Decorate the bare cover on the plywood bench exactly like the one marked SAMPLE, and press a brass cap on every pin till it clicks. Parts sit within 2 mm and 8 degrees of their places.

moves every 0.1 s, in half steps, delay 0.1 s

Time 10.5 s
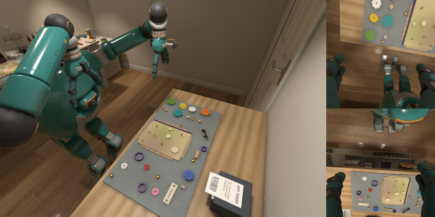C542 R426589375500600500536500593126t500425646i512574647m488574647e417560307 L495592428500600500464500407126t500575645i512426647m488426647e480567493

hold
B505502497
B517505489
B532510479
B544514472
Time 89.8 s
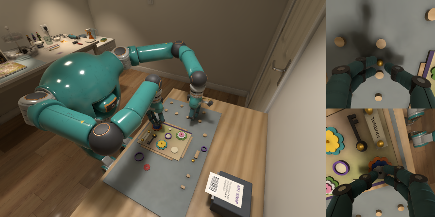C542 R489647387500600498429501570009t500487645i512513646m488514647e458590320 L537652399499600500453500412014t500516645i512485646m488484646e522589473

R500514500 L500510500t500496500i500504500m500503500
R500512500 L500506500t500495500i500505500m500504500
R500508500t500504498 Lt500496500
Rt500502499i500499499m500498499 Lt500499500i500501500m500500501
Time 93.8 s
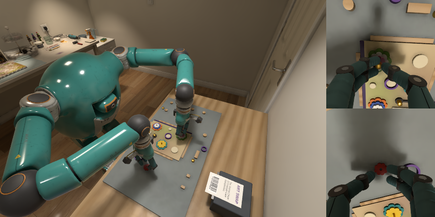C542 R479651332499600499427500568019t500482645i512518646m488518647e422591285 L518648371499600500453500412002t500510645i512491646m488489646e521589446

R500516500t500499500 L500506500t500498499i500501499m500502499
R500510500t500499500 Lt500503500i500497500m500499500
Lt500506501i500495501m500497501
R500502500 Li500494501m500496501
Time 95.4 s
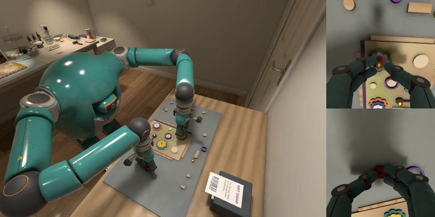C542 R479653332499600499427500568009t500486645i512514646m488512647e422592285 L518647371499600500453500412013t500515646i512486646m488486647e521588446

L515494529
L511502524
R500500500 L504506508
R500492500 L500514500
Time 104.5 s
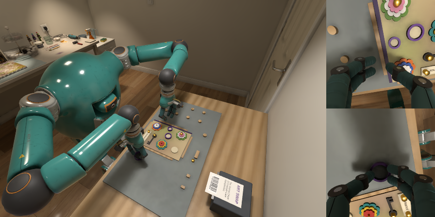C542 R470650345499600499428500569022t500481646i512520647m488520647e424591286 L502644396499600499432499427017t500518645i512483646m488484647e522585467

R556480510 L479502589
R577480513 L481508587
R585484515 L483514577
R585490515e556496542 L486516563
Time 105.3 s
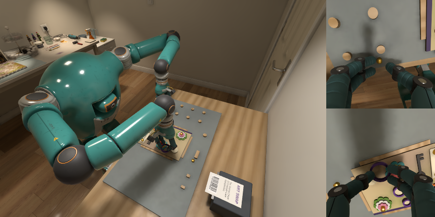C542 R501645350498600499428499569022t500481646i512520647m488520647e444590301 L496648424499600500432499427017t500518645i512483646m488484647e514581497

R542508506
R524508505
R510506502
hold
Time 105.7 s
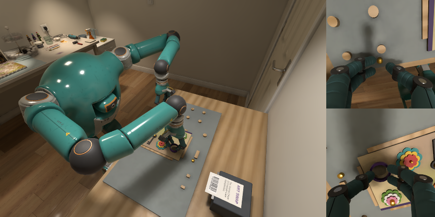C542 R509647351499600499427500569022t500481646i512520647m488520647e450591307 L496648424499600500432499427017t500518645i512483646m488484647e514582497

R500502500500500498500
hold
hold
R500502500 L500510500500502500500t500497499i500502499m500503499
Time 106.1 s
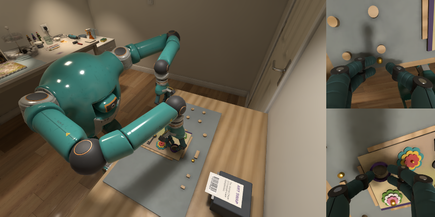C542 R509647351500600499427500569022t500481646i512520647m488520647e450591307 L496648424499600500432499427017t500518645i512483646m488484647e514582497

R500506500 L498522502t500498500i500502500m500501500
R500510500 L498524502t500497499m500502499
R500514500 L500520500t500496499i500503499m500503499
R500514500 L500516500t500501500i500499500m500499500
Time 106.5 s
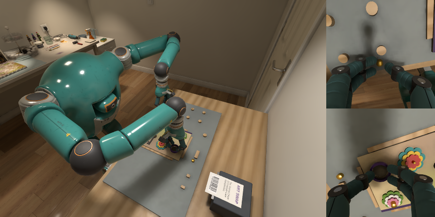C542 R509649351500600499428500569022t500481646i512520647m488520647e450592307 L496652424499600500431499427013t500515645i512485646m488485646e514583497

R500510500 L500510500t500501501i500500501m500499501
R500506500 L500506500i500499501
Li500499501
Lt500498500i500502500m500502500
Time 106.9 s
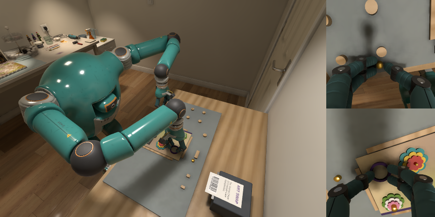C542 R509651351500600499427500569022t500481646i512520647m488520647e450593307 L496653424499600500431499427011t500515645i512486646m488486646e514584496

Lt500496499i500503499m500503499
Rt500503499i500497499m500499499
Rt500498500i500501500m500502500 L500504500t500496499i500503499m500503499
Rt500495500i500504500m500504500
Rt500494500m500504500
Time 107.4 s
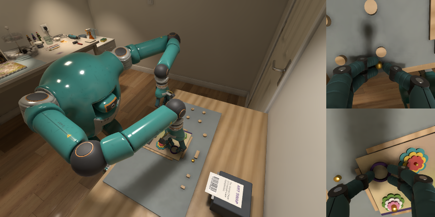C542 R509651351500600499427500569022t500481645i512520647m488520646e450593307 L496654424499600500431499427006t500512644i512488645m488488645e514585496

Rt500494500i500504500 Li500502500m500502500
Rt500495500i500502500
Rt500498500
Rt500501500 Lt500498500
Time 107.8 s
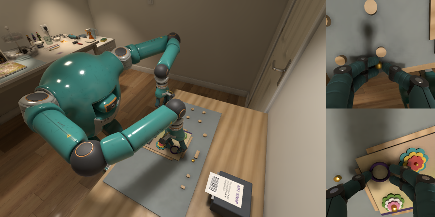C542 R509651351500600499427500569032t500474645i512524647m488524646e450593307 L496654424499600500431499427005t500511644i512489645m488489645e514585496

Lt500497499
R500498500
R500490500 Li500502500
R502480498t500504500i500496500m500496500 L500502500m500502500
R514478491500498500500t500505500i500495500 L500500500
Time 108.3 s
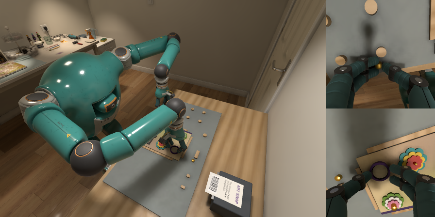C542 R509650351500600499427500569032t500475645i512524647m488524646e450593307 L496654424499600500431499427004t500510644i512489645m488490645e514585496

R529482481500494500500i500495500m500495500
R553488466500490500500t500505500i500495500m500495500 Li500502499
R568494453498488500500t500502500i500498500m500499500
R568502453498488500500t500505499i500496499m500496499
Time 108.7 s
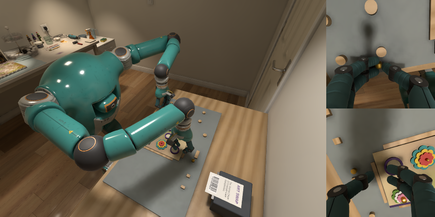C542 R518646346499600499424500565020t500481645i512518647m488518646e452591310 L496654424499600500431499427003t500510644i512490646m488490646e514585496

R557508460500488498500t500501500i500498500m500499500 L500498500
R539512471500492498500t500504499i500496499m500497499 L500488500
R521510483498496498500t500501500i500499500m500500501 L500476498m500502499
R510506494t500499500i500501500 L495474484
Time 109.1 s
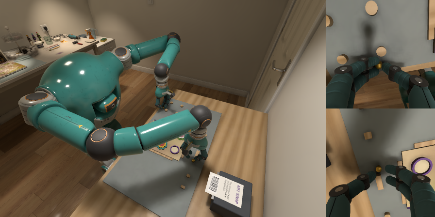C542 R528648338499600499420500559015t500484645i512515646m488516646e456592317 L496652424499600500431499427003t500510644i512490646m488490646e514584496

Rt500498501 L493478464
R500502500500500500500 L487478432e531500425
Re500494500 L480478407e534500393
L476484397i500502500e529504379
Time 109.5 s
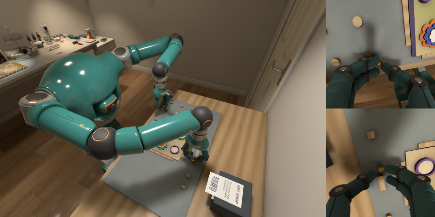C542 R529649338499600499419500559017t500482646i512517646m488517647e457593318 L494647413499600500431499427001t500509644i512491645m488491645e518583487

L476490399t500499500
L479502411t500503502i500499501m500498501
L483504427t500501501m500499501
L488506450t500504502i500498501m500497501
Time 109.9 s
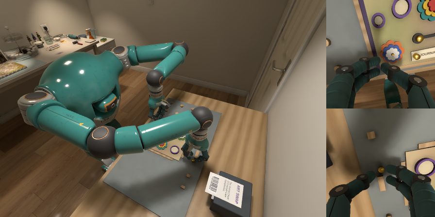C542 R529648338499600499419500559017t500482646i512517646m488517647e457591318 L489645393499600500431500427001t500509644i512491646m488491645e522585462

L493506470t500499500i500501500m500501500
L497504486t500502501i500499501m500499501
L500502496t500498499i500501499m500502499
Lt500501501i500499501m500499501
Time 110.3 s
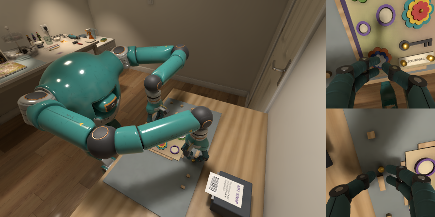C542 R529648338499600499419500559017t500482646i512517646m488517647e457591318 L487646387499600500431499427003t500511645i512490646m488490646e522586454

hold
Li500499501
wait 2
R500510500t500502499m500498499 L502496508500490500500t500506500i500494500m500494500
R500520500t500505498i500497499m500496498 L505492518500476500500
R500526500t500502499i500499500m500498499 L509492532500458500500
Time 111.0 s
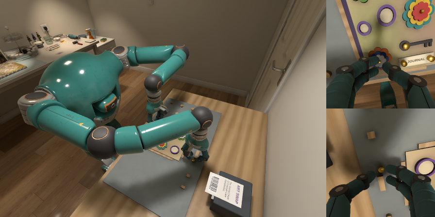C542 R529649338500600499419500559017t500482646i512517646m488517647e457592318 L487646387499600500433499425006t500512646i512489647m488489647e522586455

R502522500t500504499i500497499m500497499 L512492544500442500500
R502516502t500503499 L514494550500436500500
R500510502t500501501i500498501m500499501 L514498552502434500500
Rt500502501i500497501m500498501 L514502552502434500500
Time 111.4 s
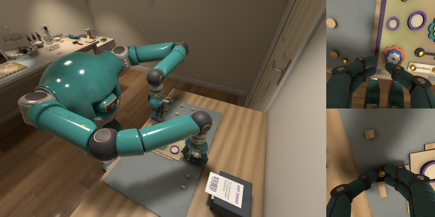C542 R529654338499600499419500559010t500487644i512515646m488514645e457594319 L490644396499600499467499406016t500517646i512484647m488484647e522585465

Rm500498501 L514504550500434500500e490488556
Rt500499500i500501500m500501500 L514506548500434500500e488486556
Rt500503499i500497499m500498499 L514508548500436500500
Rt500505499i500496499m500496499 L514512544502444502500
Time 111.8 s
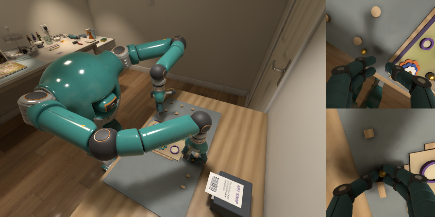C542 R529654338499600499419500559007t500488645i512513646m488512646e457594319 L493645407499600499516500401016t500517646i512484647m488484647e520582477

R500502498t500505499 L511512536502452502500
R500500498 L507510524500466500500
Rt500503499i500496499m500497499 L505508514500482500500
L502504506500492500500
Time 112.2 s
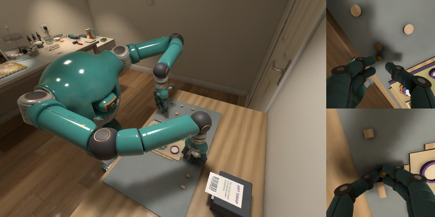C542 R529654338499600499419500559003t500490645i512511646m488510646e457594319 L495647415499600500550500413016t500517646i512484647m488484647e518582487

Rm500497499
Ri500497499
R500498500t500502500i500498500m500498500
R500486500
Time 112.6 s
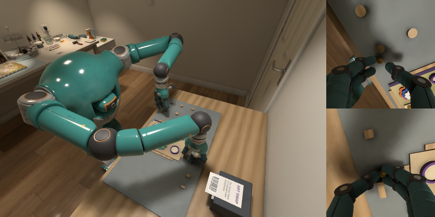C542 R529654338499600499419500559003t500490645i512511646m488510646e457594319 L496648415499600499553500415016t500517646i512484647m488484647e518582488

R498476502t500502499
R488476508t500503499i500497499m500497499
R475480517
R453480528m500498499
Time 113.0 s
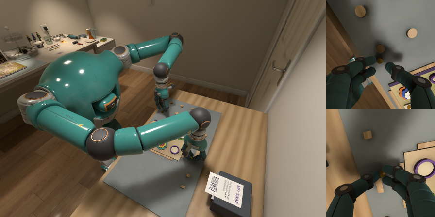C542 R527650339500600499419501559003t500490645i512511647m488510646e456592318 L496648415499600500553500415016t500517646i512484647m488484647e518582488

R435480538t500502499i500498499
R428484545502500502500m500499500
R428488545t500501499e477492467
R428494545i500499500e481490473
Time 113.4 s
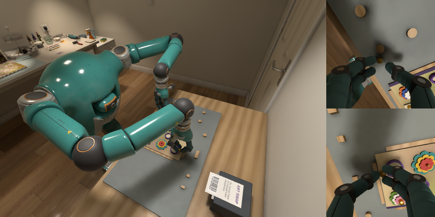C542 R513646347500600499419500559003t500490645i512510646m488510646e451591309 L496648415499600499553500415016t500517646i512484647m488484647e518582488

R430496545m500499500
R435500540t500503499
R447506532i500497499m500498499
R465510521
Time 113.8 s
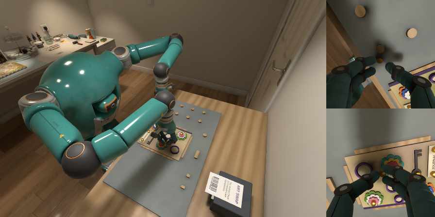C542 R499645356500600499419501559003t500490645i512511647m488510647e447590304 L496648415499600499553500415016t500517646i512484647m488484647e518583488

R480508513
R492504506i500498499m500499499
R498502502t500501500
hold
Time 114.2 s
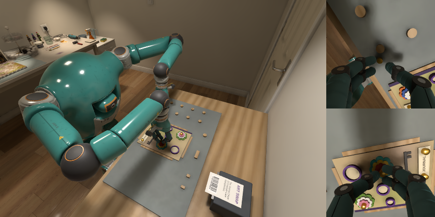C542 R495647359500600499419500559003t500490645i512510646m488509646e446591303 L496648415499600500553500415016t500517646i512484647m488484647e518583488

Rt500502499m500499500
hold
R502502500496500498500t500503499
R502506500494500496500 L500502500500498500500t500499500i500501500m500501500
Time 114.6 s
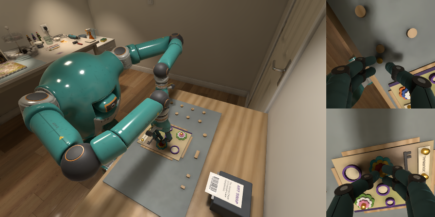C542 R495647359499600499419500559003t500490645i512510646m488510646e446591303 L496648415499600500553500415016t500517646i512484647m488484647e518583488

R502508500494500496500 L500512500502486500500e502498496
R500508500 L500522500502476500500
R500508500t500502499 L500524500500482498500
R500510500t500501500i500499500m500499500 L498524500
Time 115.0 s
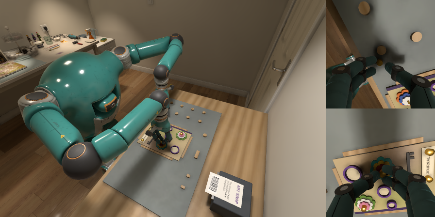C542 R496648359501600495419504559003t500490645i512510646m488510646e447591304 L496651415499600500562501422015t500516646i512485647m488484647e518583487

R500506500m500499500 L500516500
Rt500499500i500501500m500501500 L500510500
Rt500498500i500502500m500502500
Rt500496500i500504500m500504500 Lt500496500i500505500m500505500
